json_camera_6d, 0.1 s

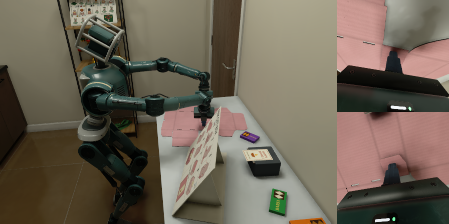R 206 68 1491, 9 67 74, 99 3 -15, 0. L 225 -16 1644, 1 98 18, 99 2 -11, 0. Base. Camera 826, -5 -87 -49
{"right": {"position": [0.206, 0.068, 1.491], "rotation": [0.117, -0.746, 0.656, 0.989, 0.025, -0.147], "gripper": 0.000}, "left": {"position": [0.225, -0.016, 1.644], "rotation": [0.114, -0.177, 0.978, 0.993, 0.015, -0.113], "gripper": 0.000}, "base": [0.000, 0.000, 0.000]}

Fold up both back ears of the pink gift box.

{"right": {"position": [0.199, 0.060, 1.446], "rotation": [0.125, -0.667, 0.735, 0.989, 0.022, -0.149], "gripper": 0.000}, "left": {"position": [0.228, -0.061, 1.659], "rotation": [0.112, -0.286, 0.952, 0.994, 0.014, -0.113], "gripper": 0.000}, "base": [0.000, 0.000, 0.000]}
